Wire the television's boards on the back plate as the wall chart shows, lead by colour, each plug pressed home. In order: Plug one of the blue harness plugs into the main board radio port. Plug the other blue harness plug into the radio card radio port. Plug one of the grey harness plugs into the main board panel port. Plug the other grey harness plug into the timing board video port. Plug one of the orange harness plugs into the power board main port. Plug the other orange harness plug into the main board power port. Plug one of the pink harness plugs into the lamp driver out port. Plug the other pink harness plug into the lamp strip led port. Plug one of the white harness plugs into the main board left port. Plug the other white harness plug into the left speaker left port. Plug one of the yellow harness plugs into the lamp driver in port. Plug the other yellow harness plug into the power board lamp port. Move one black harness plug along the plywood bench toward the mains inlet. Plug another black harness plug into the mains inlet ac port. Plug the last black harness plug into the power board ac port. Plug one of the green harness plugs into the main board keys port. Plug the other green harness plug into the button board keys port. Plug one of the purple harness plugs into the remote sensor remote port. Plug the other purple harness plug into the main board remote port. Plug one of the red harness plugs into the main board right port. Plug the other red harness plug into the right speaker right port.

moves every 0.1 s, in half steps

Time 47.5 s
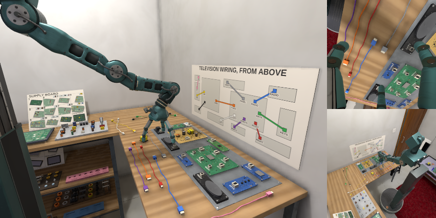C516 R492590448500600500595500531148t500416653i573542653m427542653e453509426

R501502496
Rt500506500i495497500m505497500
R503504497t500512500i490494500m510494500
R503506497t500511500i490494500m510494500
Rt500509500i491495500m509495500
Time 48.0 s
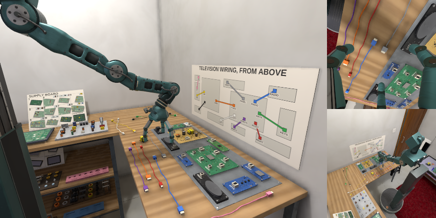C516 R492591448500600500595500531128t500428653i562536653m438536653e453509426

Rt500506500i491495500m509495500
Rt500505500i491495500m509495500
Rt500505500i491495500m509495500
Rt500507500i491495500m509495500
Rt500508500i491495500m509495500
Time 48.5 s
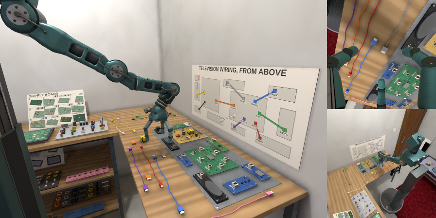C516 R492591448500600500595500531101t500437653i549528653m451528653e453509426

Rt500508500i490494500m510494500
Rt500508500i490494500m510494500
Rt500508500i490494500m510494500
Rt500508500i489494500m511494500
Rt500509500i489494500m511494500
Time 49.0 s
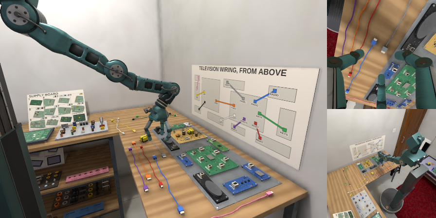C516 R492591448500600500595500531070t500450653i534520653m466520653e453509426

Rt500512500i489494500m511494500
Rt500512500i489493500m511493500
Rt500513500i490494500m510494500
Rt500513499i494497499m506497499
Rt500513499i496498499m504498499
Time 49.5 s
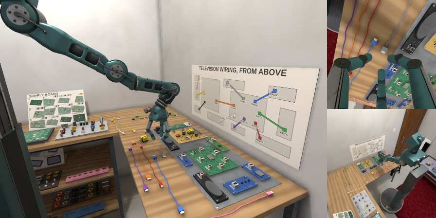C516 R492591448500600500595500531036t500470653i521512653m479512653e453509426

Rt500504499i494496498m506496498
Rt500511496i482490492m518490492
Rt500503500i500500501m500500501
Rt500507498i495497497m505497497
Rt500513495i489494493m511494493
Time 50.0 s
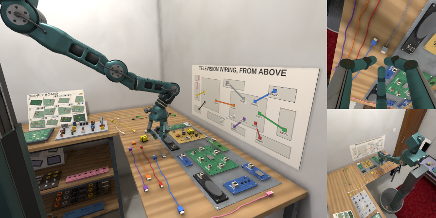C516 R492591448500600500595500531015t500480650i512507649m488507649e453509426

Rt500499502i506503502m494503502
hold
Rt500492504
hold
hold
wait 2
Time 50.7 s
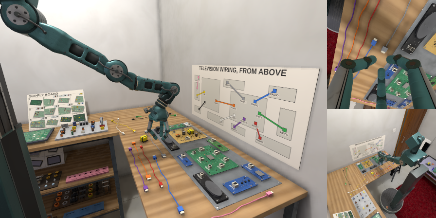C516 R492591448500600500595500531027t500478652i519511652m481511652e453509426

R502502494
hold
hold
hold
R503504497
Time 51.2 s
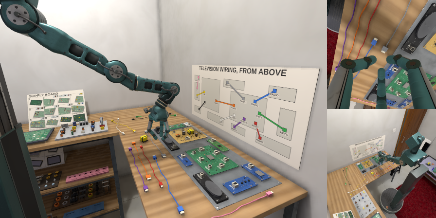C516 R492591448500600500595500531027t500478652i519511652m481511652e453510426

R504506495498498499500
R505510487497494497500
R506516477494488493500
R507524464488484491500
R510526455483478487500
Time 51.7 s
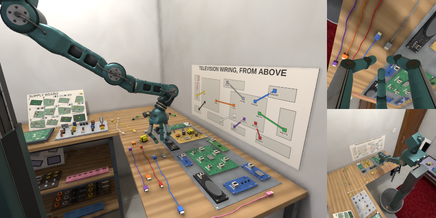C516 R493594442505600494592498540027t500478652i519511652m481511652e451512426

R512528445478474485500
R513528436474468484500
R513522430470464483500
R510514425466462483500
R508504420461462486500
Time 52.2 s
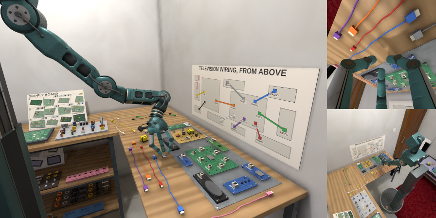C516 R496599425524593473575500566027t500478652i519511652m481511652e440524424

R504492419456462486500
R500480419453462489500
R495470421450464490500
R491458424450468492500
R485448431450472492500
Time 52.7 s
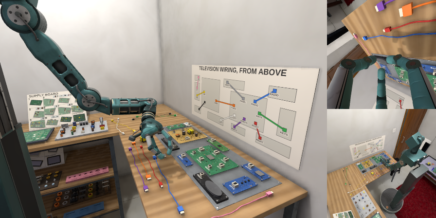C516 R495590404543574448552527581027t500478652i519511652m481511652e423536419

R480442439449476494500
R475440446452480497500
R474440454456486497500
R476442461461490496500
R478450468465492498500
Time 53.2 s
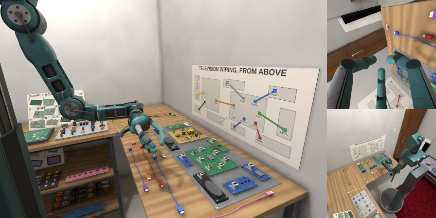C516 R489573393554549432541555572027t500478652i519511652m481511652e408543414

R480458473470494500500
R485470482479496499500
R492482486487498500500
R499494491494500500500
hold
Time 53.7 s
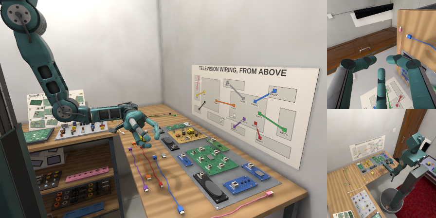C516 R485566390556539427540564565027t500478652i519511652m481511652e402544412

hold
R505504498
hold
B502500500
B509500498
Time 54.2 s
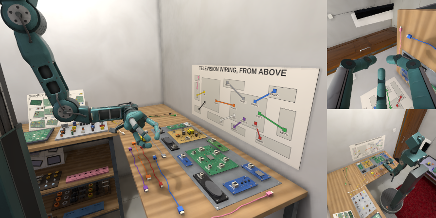C516 R485566390556539427540564565027t500478652i519511652m481511652e402544412

B520500496
B533500493
B544500491
B554499489
B561499487
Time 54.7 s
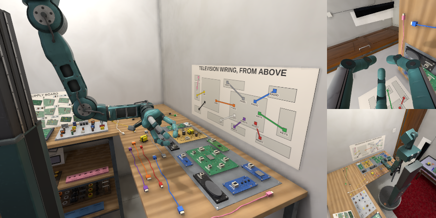C516 R505566392554539425542564564027t500478652i519511652m481511652e419544416

B566499487
B568499487
B568499486
B566499487
B562499488
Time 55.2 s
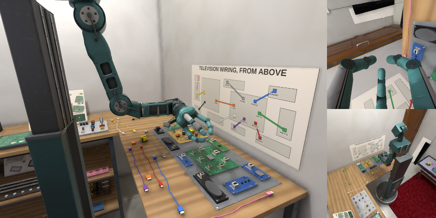C516 R538567396550539423545564562027t500478652i519511652m481511652e453544424

B554499489
B545499490
B535500494
B523500497
B510500499
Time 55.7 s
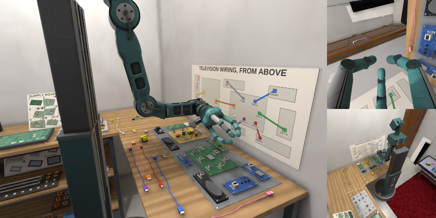C516 R560569393547541422546564561027t500478652i519511652m481511652e472545428

hold
hold
hold
hold
hold
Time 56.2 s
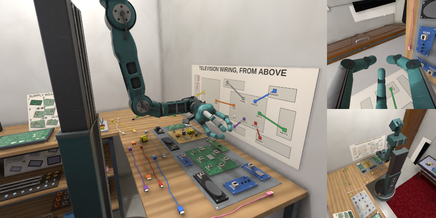C516 R554565399549538421547565560027t500478652i519511652m481511652e470545428

R516510478
hold
hold
hold
hold
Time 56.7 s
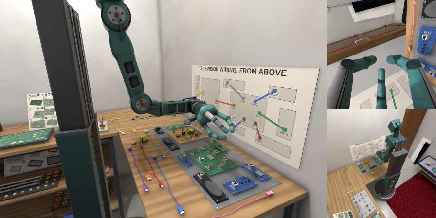C516 R555566397548539421547564561027t500478652i519511652m481511652e474544428

R487510484497502508500
R461514484493502514500
R435520480490502522500
R418524479486502527500
R398528476484504532500
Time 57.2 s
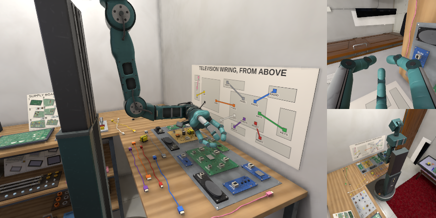C516 R543572391540540418535576554027t500478652i519511652m481511652e464546425

R386532475482506538500
R379540477481504540500
R380548479481502540500
R387562482486498538500
R399578484494494534500
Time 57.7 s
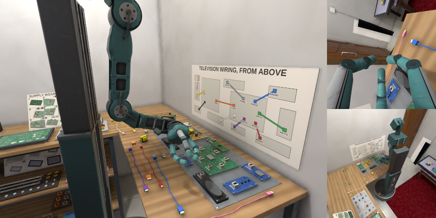C516 R516585384525539411506591542027t500478652i519511652m481511652e446545418

R423594484502488529500
R445604482510486525500
R467596479514486520500
R479580475513488516500
R495554468509492510500
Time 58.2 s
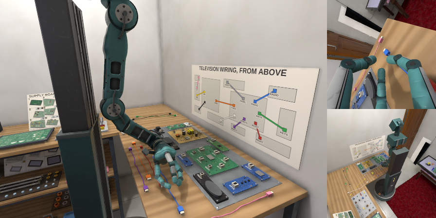C516 R503607380527549417485587547027t500478652i519511652m481511652e442544416

R506532466
R510516474
hold
hold
hold
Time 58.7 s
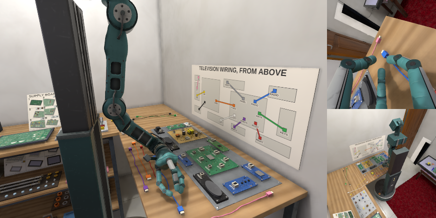C516 R505610377527551418484586548027t500478652i519511652m481511652e443545419

R500504487503500499500
R501510481503502499500
R500514477504502499500
R500514477504502499500
R497512480504502501500
